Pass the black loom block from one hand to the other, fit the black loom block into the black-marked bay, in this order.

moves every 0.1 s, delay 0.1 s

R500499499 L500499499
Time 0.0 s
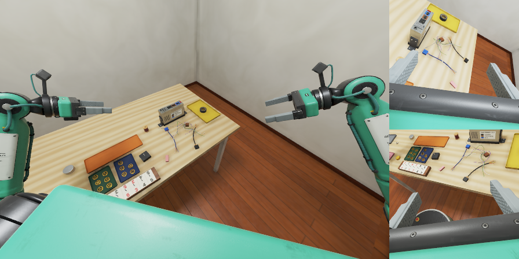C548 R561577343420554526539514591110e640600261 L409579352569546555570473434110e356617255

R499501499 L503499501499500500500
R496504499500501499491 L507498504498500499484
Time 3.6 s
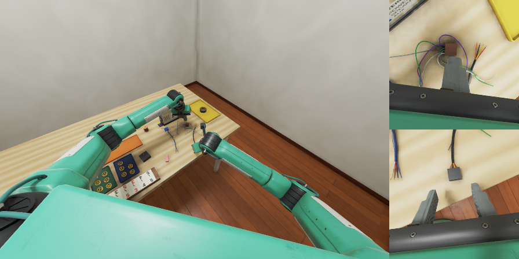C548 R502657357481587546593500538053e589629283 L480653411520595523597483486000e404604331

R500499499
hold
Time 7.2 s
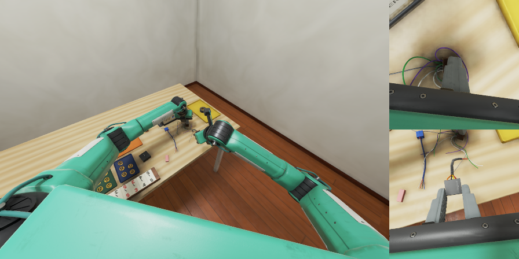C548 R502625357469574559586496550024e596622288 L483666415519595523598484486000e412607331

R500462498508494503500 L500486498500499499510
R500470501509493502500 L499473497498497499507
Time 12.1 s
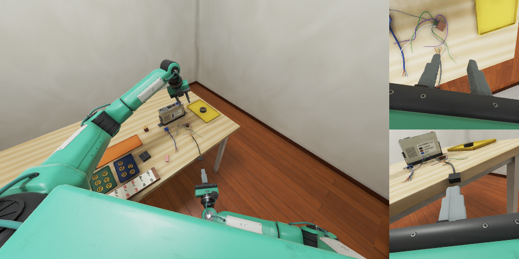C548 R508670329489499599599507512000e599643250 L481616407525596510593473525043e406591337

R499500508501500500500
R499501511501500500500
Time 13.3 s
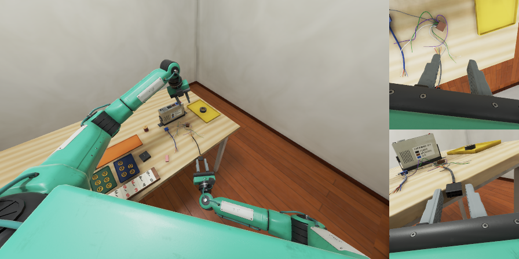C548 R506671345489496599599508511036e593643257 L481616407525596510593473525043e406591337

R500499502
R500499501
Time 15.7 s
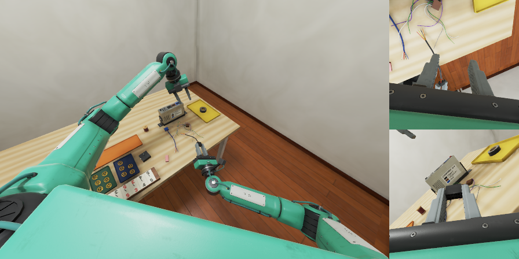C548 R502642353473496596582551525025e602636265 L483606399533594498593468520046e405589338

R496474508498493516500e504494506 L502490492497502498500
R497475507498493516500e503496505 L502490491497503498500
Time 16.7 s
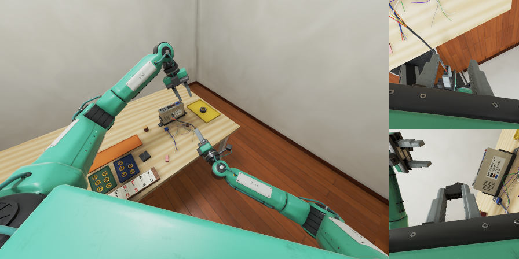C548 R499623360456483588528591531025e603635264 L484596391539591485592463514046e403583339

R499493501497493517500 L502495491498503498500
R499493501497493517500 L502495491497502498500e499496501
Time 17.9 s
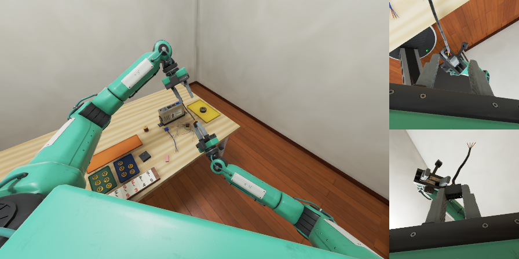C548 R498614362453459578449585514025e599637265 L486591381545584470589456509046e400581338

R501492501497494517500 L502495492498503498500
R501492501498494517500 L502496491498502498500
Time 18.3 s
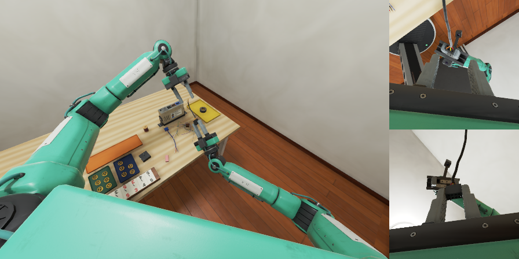C548 R498611364457450575428569505025e598635269 L487590378546581465588453507046e398580338

R501494500497495514500 L509511489499501499500
R501495500498496511500 L510515489
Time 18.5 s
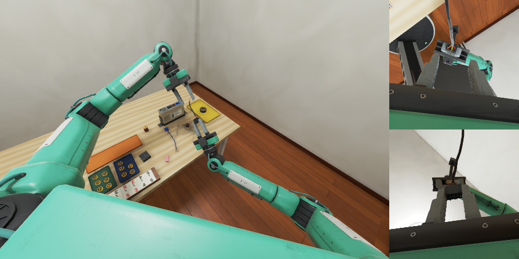C548 R499610364459447574420559499025e597635270 L488591376547580463588452507046e399581338

R501496500499497508500 L510516490
R501497500499498505500 L509514491
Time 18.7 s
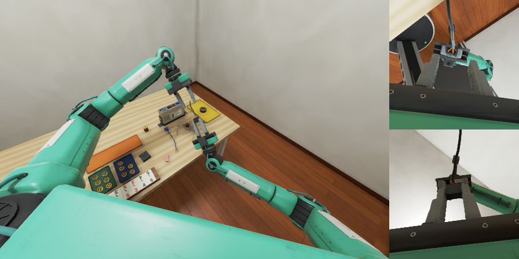C548 R499609364462444574415552495025e596635271 L491595374547580463587452506046e399583337

R500498499 L507510493
L505505496
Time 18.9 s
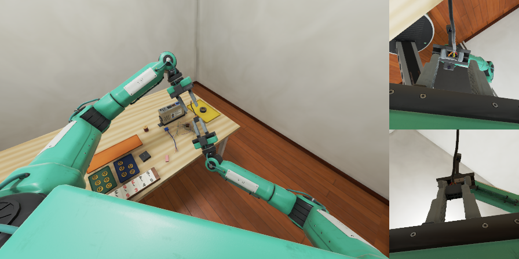C548 R499608365463443574413548493025e595635271 L493598372547580463587452506046e399585337

hold
L501500498
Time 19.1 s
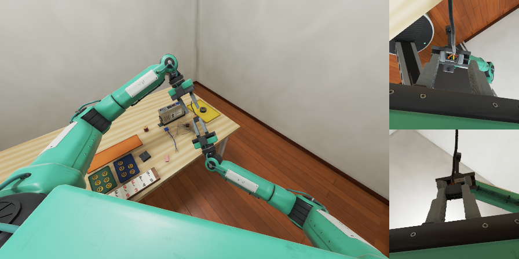C548 R499608364463443574413548493025e595635271 L494600371547580463587452506046e399586337

hold
hold
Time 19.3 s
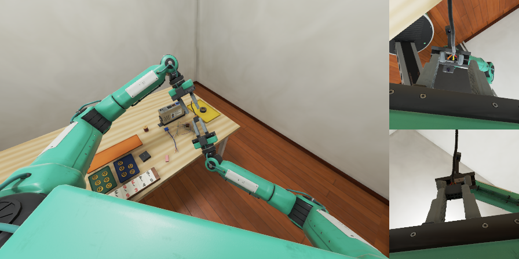C548 R499608364463443574413548493025e595635271 L494600371547580463587452506046e399586337

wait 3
L501498498
hold
hold
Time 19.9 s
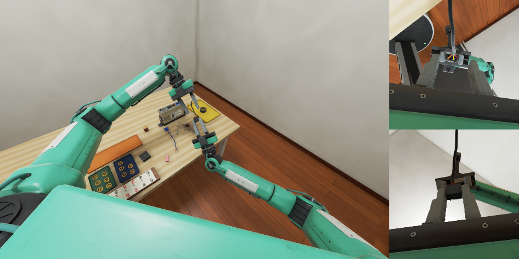C548 R499608364463443574413548493025e595635271 L494600371547580463587452506046e399586337

hold
L501501497499500500500
L502503496499500500494
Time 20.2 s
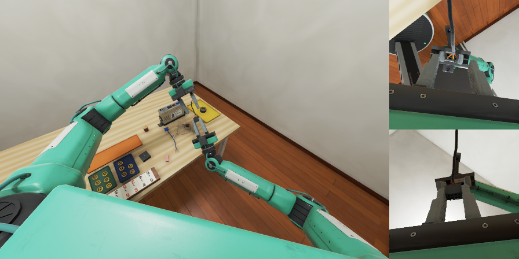C548 R499608364463443574413548493025e595635271 L494600371547580463587452506046e399586337

L503506495
L504508494500501500500
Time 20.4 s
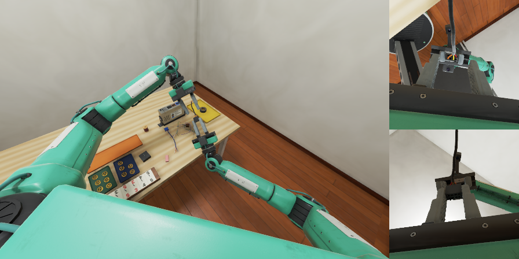C548 R499608364463443574413548493025e595635271 L494600371547580462587452507040e399586336

L505509493
L506509493500500500497
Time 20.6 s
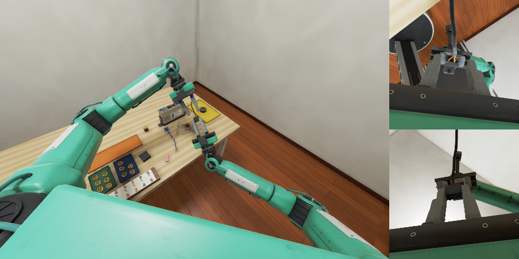C548 R499608364463443574413548493025e595635271 L495602370547580462587452506040e399588336

L505507495
L504505496
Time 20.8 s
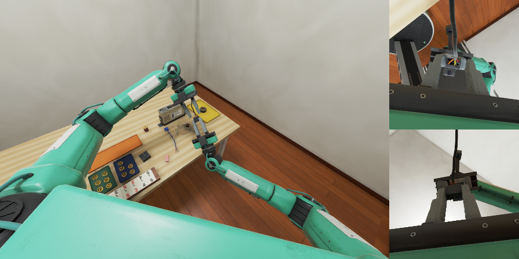C548 R499608364463443574413548493025e595635271 L496605368547580462587452506037e400589336

L503503497
L502501498
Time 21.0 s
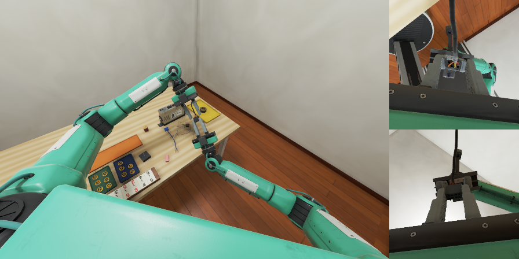C548 R499608364463443574413548493025e595635271 L497606368547580462587452506037e400590336

L501500498
L500499498500500500463
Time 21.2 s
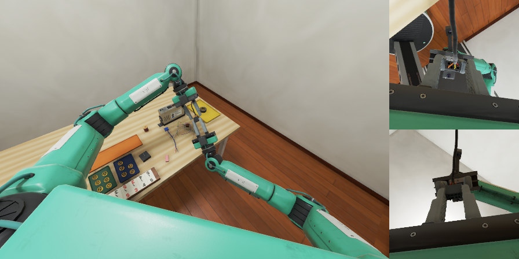C548 R499608364463443574413548493025e595635271 L497607367547580462587452506037e400590335

L500499499
hold
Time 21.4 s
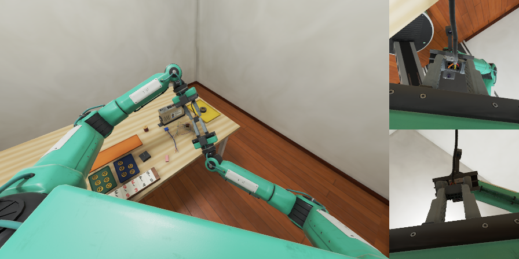C548 R499608364463443574413548493025e595635271 L497607367547580461587452506025e400590335

hold
hold
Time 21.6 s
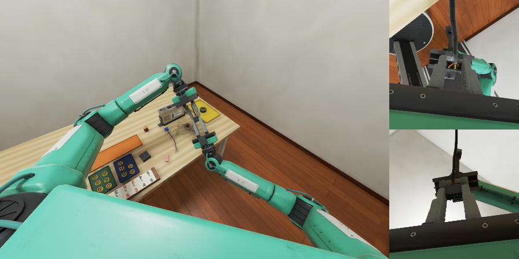C548 R499608365463444574413548493025e595635271 L497607367547580461587452506024e400590335

hold
R501499498501500500535
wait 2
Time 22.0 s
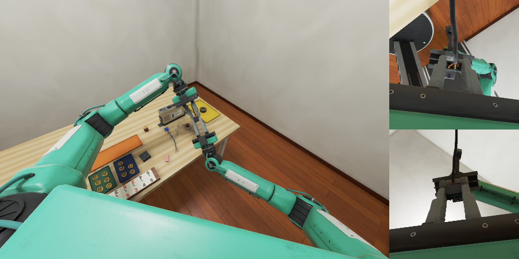C548 R499608365463443574413548493025e595635272 L497607367547580462587452506024e400590335

hold
hold
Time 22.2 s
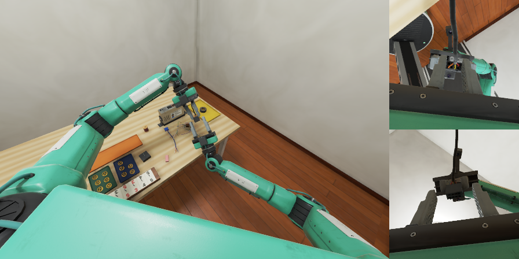C548 R499608364463443573413548493060e595635272 L497607367547580461587452507024e400590335

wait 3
R501500497
R503502494 L500498499
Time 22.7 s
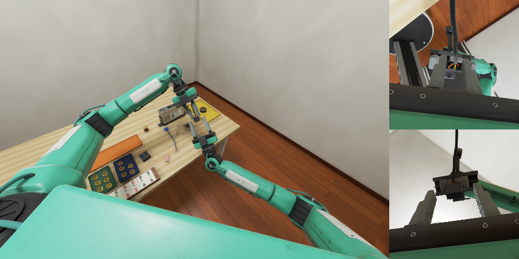C548 R499608364463443573413548494060e595635272 L497607367547580461587452507024e400590335

R506506490 L498498501501499501500
R509510485 L496498505502498502500
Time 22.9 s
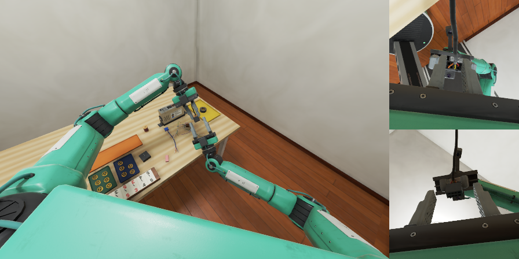C548 R499609363463443573413548494060e596635271 L497607367547580461587452506024e400590335

R514511480 L493500510504496504500
R520510476 L490503515506494506500
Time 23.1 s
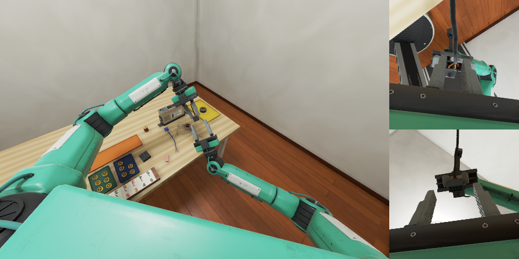C548 R501611361463443573413549494060e598635268 L496606369546581463588453507024e399589336

R526508476 L487505518508492508500
R530504477500500501500 L485506522509490510500
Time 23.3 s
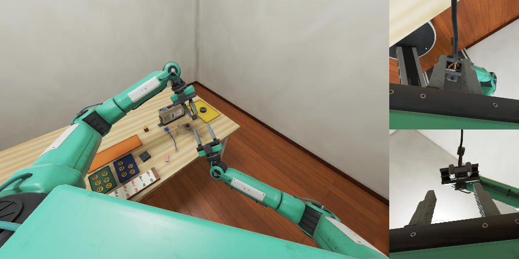C548 R505614355463443573413549493060e602635264 L494607372544584469590456509024e398588336

R532501479 L484507523510489511500
R534499481 L484508523510489511500
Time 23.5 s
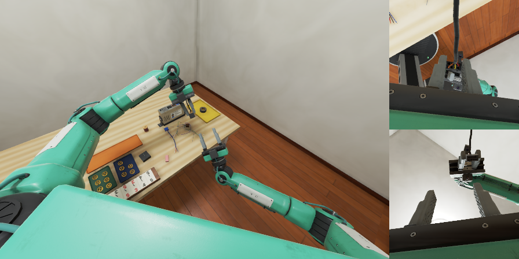C548 R512615351463443574413548493060e609634259 L491609377540589478592462513024e397585336

R531497483 L484507524510490511500
R526497486 L483507524510490511500
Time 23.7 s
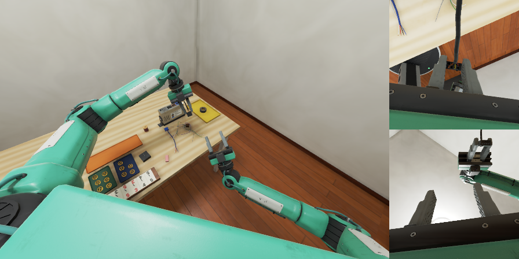C548 R519615347463443574413548493060e615631255 L487611383534593487593469519024e396583336

R519498489 L483506523510489511500
R512498493 L483506523510489511500
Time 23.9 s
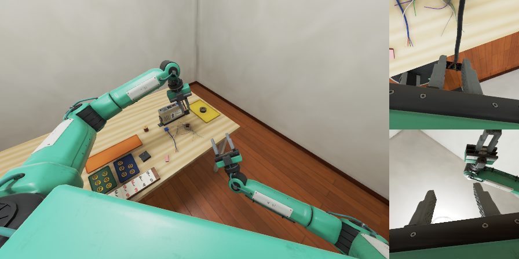C548 R525614343463443574413548493060e620629251 L483613388526596497594476524024e396581337

R506499496 L483506523510490510500
R502499498 L482506523510490510500
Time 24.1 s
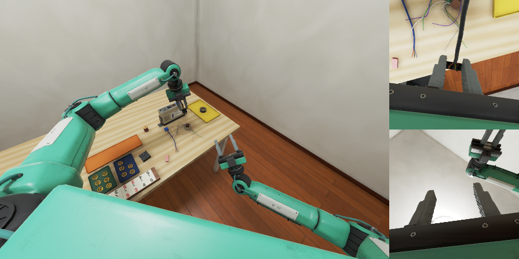C548 R528614342463443574413548493060e623627250 L479614394518598506593481531024e396580337

L482506523510490511500
R500499499 L483506523510489511500
